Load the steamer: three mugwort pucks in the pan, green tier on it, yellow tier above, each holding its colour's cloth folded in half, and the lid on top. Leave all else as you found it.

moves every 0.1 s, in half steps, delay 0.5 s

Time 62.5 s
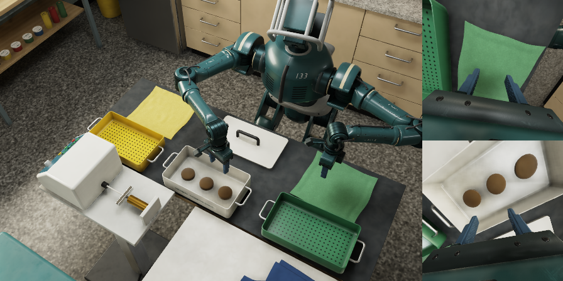C551 R487829486500600501437500578061e456776554 L588828476500600500554500584056e662784481

R571500522500540497500 L506500502
R569502522498538499500 L506502502500502500500
R569502522500538500500 L506502502
R570502521500538500500 L506500502500502500500
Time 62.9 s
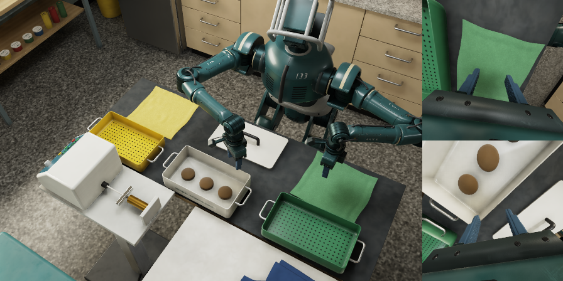C551 R502829490500600500462500593056e459774551 L590829476500600500555500584056e663784482

R570502521500540500500 L504500501
R570502521500540500500 L504502501500502500500
R570502521501540498500 L506502502500502500500
R570502521501538498500 L506502502500502500500
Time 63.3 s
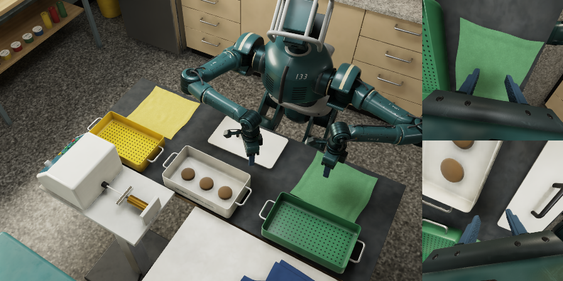C551 R519829496500600500494500600056e465772546 L591829477500600500556499583056e665785484

R570502521500538500500 L506500502500502500500
R567502521500538500500 L504500501500502500500
R563502520498536499500 L504500501
R549500515498528499500 L504502501500502500500
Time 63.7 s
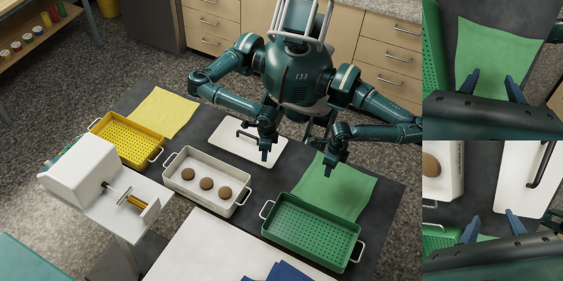C551 R534830500500600500523500597056e472770540 L592829477500600500557499582056e666785485

R535500510500520500500
R519500505
L500500500
hold
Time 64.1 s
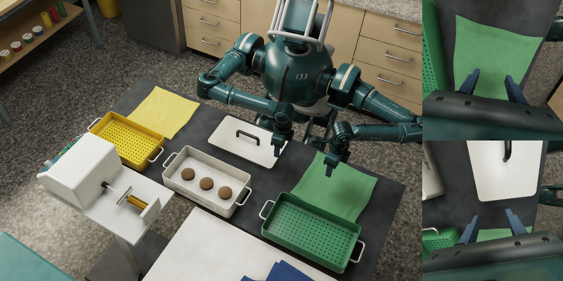C551 R547830504500600501546500589056e480769536 L593829477500600500558499581056e667785485

hold
B500502500
B500507500
R500500500500502500500 B501514500
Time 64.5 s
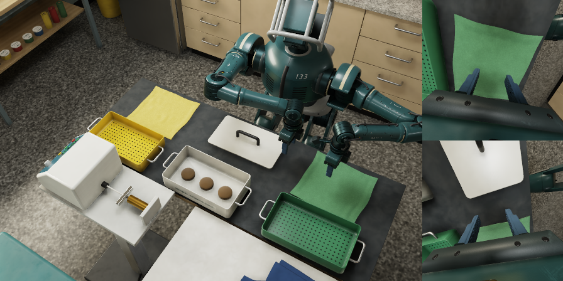C551 R555830506500600500559500581056e486768533 L594829478500600500559500581056e667785486

B502521500
R501502498500500500500 B503527500
B504531500
R500500500 B504533500
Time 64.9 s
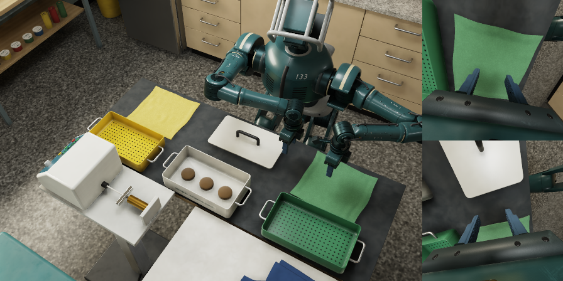C551 R556830506500600500559500581056e486768533 L594829477500600500559499581056e667785486

B504533501
B503531501
B503528500
B502522500
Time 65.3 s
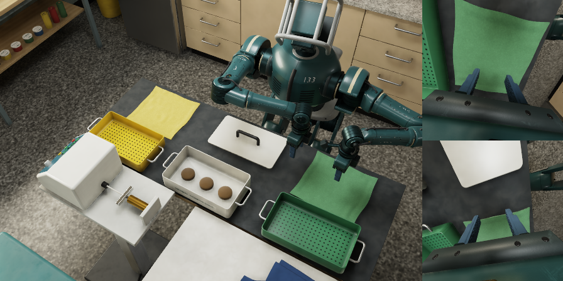C551 R565830499500600500560500580056e495768526 L603829470500600500559500581056e677785479

B502516500
B501508500
hold
hold
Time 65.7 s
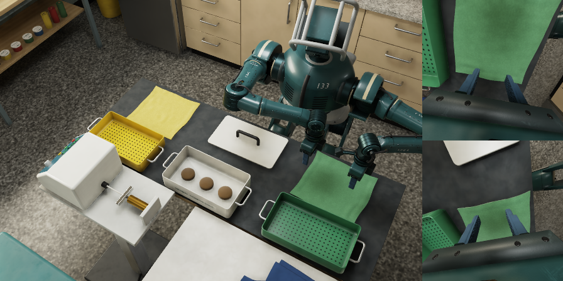C551 R576830491500600500559500580056e506768517 L614829462500600500559500581056e687785470

R500530500 L500528503 B500500500
R501562498 L502562501
R501580498 L502582501
R498584499 L499582502
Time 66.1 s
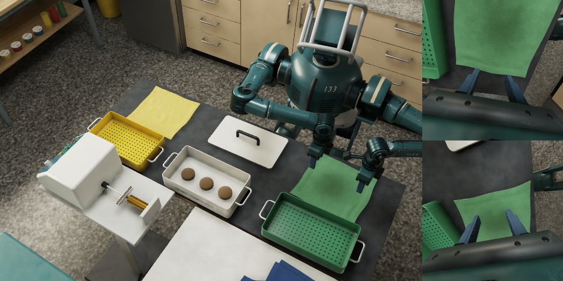C551 R579830488500600500559500580056e509768514 L618830459500600501559499581056e691785468

R498578499 L499574502
R501562498 L500560500
R500532500 L502534501
R500510500
